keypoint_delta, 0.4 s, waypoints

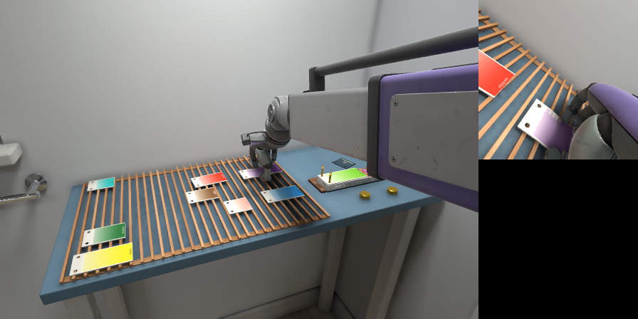R 50 389 680, 0 100 0, -30 0 96, 19, tips 17 21 105, 17 75 105, 6 35 82, -8 31 74, -17 31 67. Base. Camera 396, 0 45 89, 100 1 0

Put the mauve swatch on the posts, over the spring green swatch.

R523454496499499505502499496t500501500i500499499m500500500r500500500l501500501 B500500500
